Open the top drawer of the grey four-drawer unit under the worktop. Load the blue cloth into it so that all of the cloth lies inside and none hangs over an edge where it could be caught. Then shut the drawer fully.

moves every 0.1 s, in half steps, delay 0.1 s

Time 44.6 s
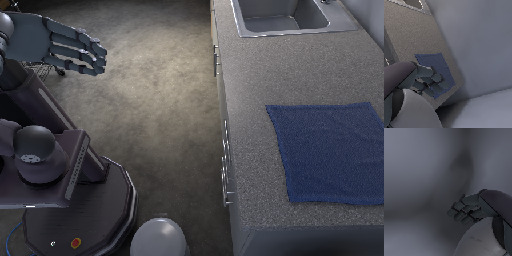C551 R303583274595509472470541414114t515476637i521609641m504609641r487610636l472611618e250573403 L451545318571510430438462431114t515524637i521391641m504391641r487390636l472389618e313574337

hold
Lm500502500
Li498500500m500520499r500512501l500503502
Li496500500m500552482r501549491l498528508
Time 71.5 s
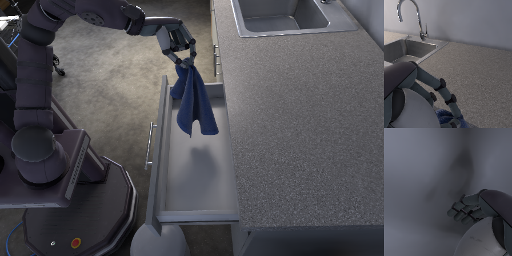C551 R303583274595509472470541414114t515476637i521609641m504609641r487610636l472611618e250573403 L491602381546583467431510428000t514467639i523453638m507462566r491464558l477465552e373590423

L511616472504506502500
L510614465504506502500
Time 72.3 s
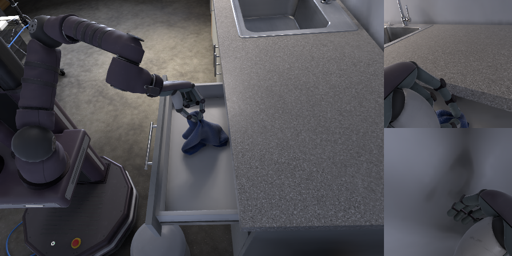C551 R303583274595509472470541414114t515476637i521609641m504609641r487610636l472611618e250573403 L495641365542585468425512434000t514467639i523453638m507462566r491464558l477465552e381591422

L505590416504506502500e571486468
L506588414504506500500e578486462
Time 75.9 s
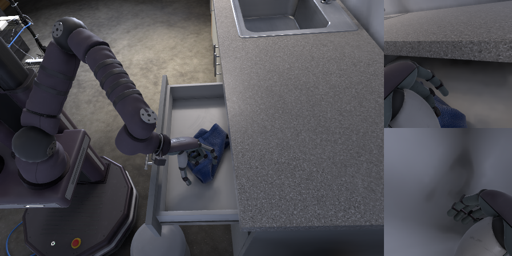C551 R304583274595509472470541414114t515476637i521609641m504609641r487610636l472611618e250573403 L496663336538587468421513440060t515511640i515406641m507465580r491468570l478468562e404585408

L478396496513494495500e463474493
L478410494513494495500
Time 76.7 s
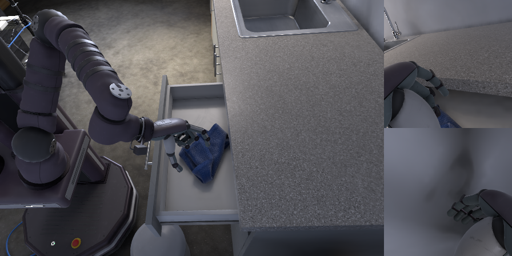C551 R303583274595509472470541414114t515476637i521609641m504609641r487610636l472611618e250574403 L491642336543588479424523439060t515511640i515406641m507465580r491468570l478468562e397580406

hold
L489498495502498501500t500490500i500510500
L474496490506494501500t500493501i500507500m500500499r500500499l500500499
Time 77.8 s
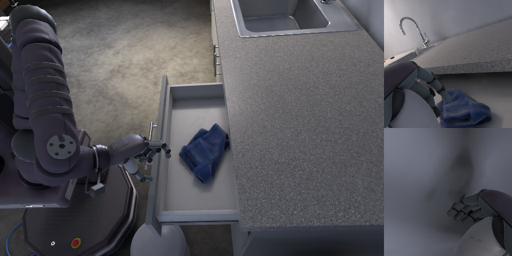C551 R303583274595509471470541414114t515476637i521609641m504609641r487610636l472611618e250574403 L462643327546588512438541433043t515499640i515418640m507465580r491468570l478468562e399565378

L423556467540486486500
L436562471538488485500
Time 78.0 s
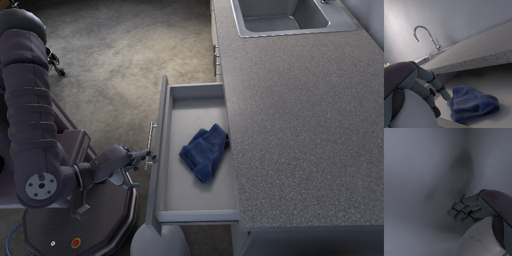C551 R303583274595509471470541414114t515476637i521609641m504609641r487610636l472611618e250574403 L454647324548584525443552436045t515500639i515416641m507465580r491468570l478468563e400562362

L448568475535492483500
L459572478532494484500
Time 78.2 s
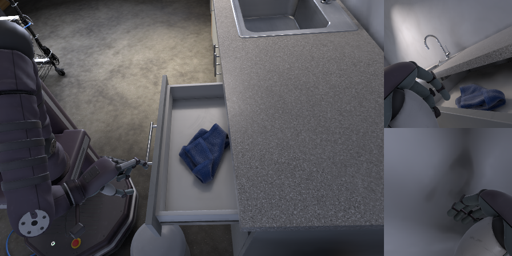C551 R303583274595509471470541414114t515476637i521609641m504609641r487610636l472611618e250574404 L449652322551578536448562440045t515500639i515416641m507465580r491468570l478468563e400562345

L474578481531498486500
L484582483528500487500
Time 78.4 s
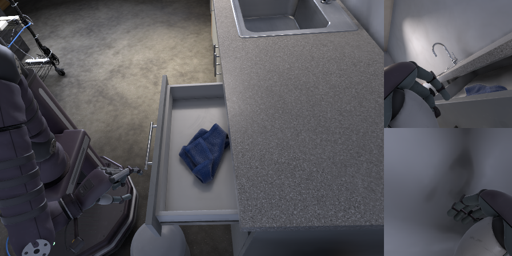C551 R303583274595509471470541414114t515476637i521609641m504609641r487610636l472611618e250574403 L445658320554571545453570446045t515500639i515416641m507465580r491468570l478468563e399565329

L496584485528504489500
L509582486524506492500
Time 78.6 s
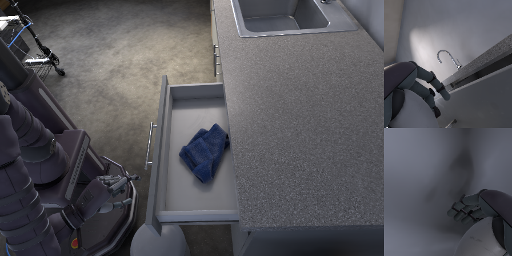C551 R303583274595509471470541414114t515476637i521609641m504609641r487610636l472611618e250574403 L444665319557564551456576453045t515500639i515416641m507465580r491468570l478468563e399571313

L527572491516504494500
L544558497
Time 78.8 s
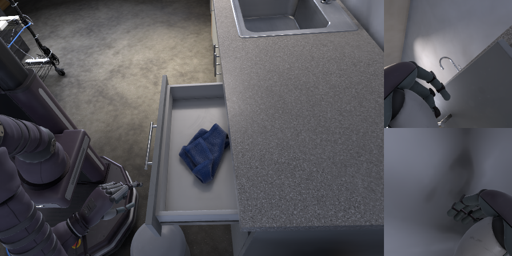C551 R303583274595509471470541414114t515476637i521609641m504609641r487610636l472611618e250574403 L446673318560559555457581460045t515500639i515416641m507465580r491468570l478468563e399578303

L552540498503504499500
L555524500500508500500
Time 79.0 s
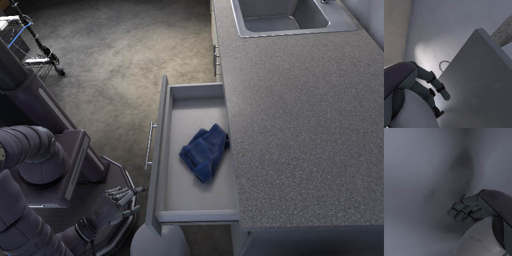C551 R303583274595509471470541414114t515476637i521609641m504609641r487610636l472611618e250574403 L450678318561557556458582462045t515500639i515416641m507465580r491468570l478468563e400582299

L562510501500512500500
L581506503498518499500
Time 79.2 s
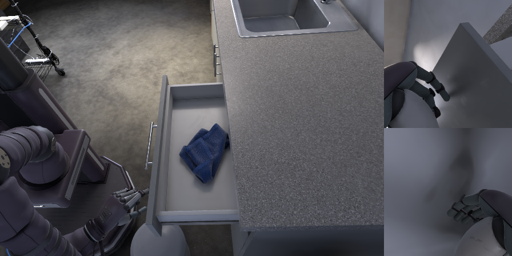C551 R303583274595509471470541414114t515476637i521609641m504609641r487610636l472611618e250574403 L454679318562556555458583463044t515500639i513416640m507465580r491468570l478468563e401584298

L600502504500522500500i502499501
L615502505500526500500
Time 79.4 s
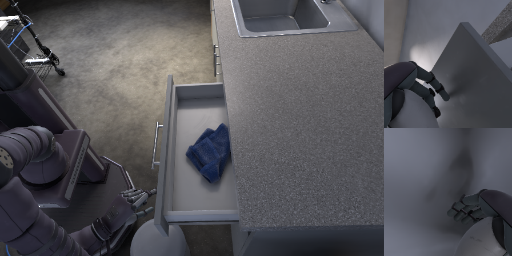C551 R303583274595509472470541414114t515476637i521609641m504609641r487610636l472611618e250574403 L462680318565556551456583465044t515500639i513416640m507465580r491468570l478468563e403584298

L627500504500530500500i503499501
L634498503501532498500
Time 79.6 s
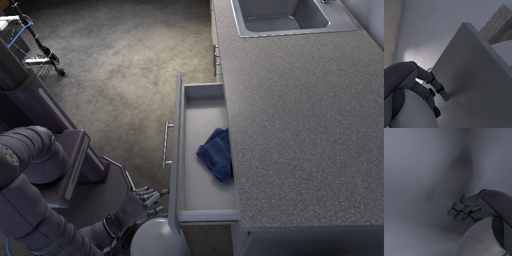C551 R303583274595509472471541414114t515476637i521609641m504609641r487610636l472611618e250574403 L472680318569556547454583469044t515500639i514417640m507465580r491468570l478468563e406585299

L636498504501532498500i503497500
L633498504501530498500
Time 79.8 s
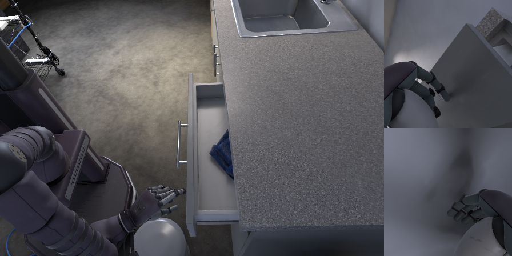C551 R303583274595509472470541414114t515476637i521609641m504609641r487610636l472611618e250574403 L484680318573555540452583473044t515500639i515418641m507465580r491468570l478468563e409587300

L624498505501530498500
L614498504501528498500i502495501
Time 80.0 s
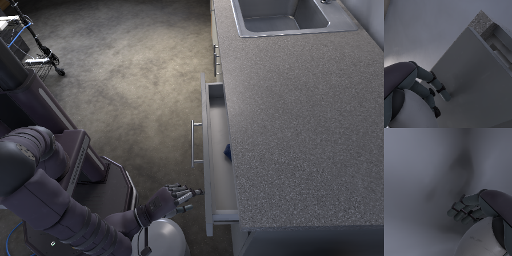C551 R303583274595509472470541414114t515476637i521609641m504609641r487610636l472611618e250574403 L496680318577555534450584478044t515500639i516418640m507465580r491468570l478468563e412589301

L598498503501524498500i501495501
L583498502501520498500
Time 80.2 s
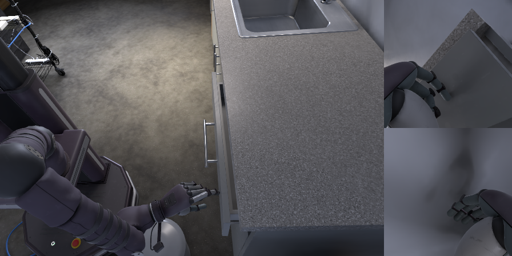C551 R303583274595509472470541414114t515476637i521609641m504609641r487610636l472611618e250574403 L507680318579554527449584482044t515500639i516417640m507465580r491468570l478468563e415591301

L565498503501516498500
L552498503501512498500i500496500
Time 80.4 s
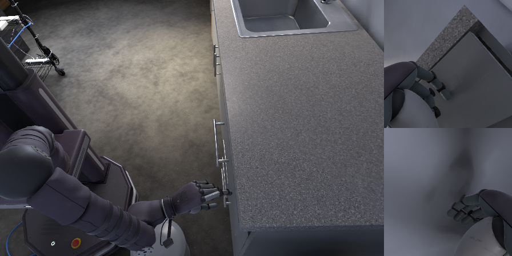C551 R303583274595509472470541414114t515476637i521609641m504609641r487610636l472611618e250574403 L514680318581554523448584486045t515500639i516416641m507465580r491468570l478468563e417593301

L539498501501510498500
L530498503500508500500i499496500
